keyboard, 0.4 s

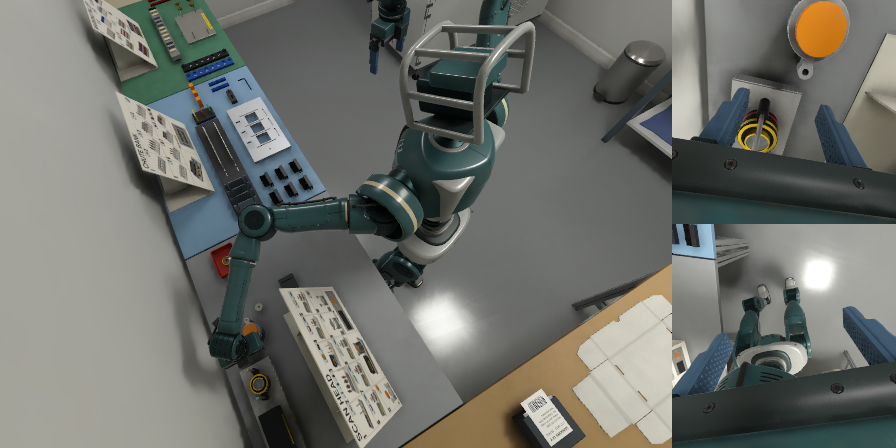R 116 653 849, 0 100 0, 66 0 75, 110. L -298 1031 90, 0 100 0, 88 0 47, 66. Base. Camera 2004, -4 90 44, 100 5 0

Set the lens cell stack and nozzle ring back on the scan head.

L> a15 r4 w60 z3
